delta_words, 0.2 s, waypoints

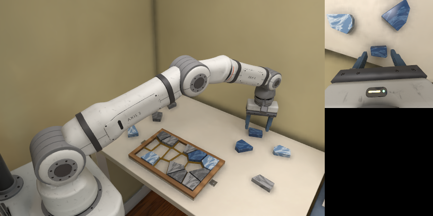R 371 683 828, 0 100 0, -97 0 22, 69. Camera 729, -1 57 82, 100 3 0

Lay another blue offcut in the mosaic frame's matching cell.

R down 2 away 1
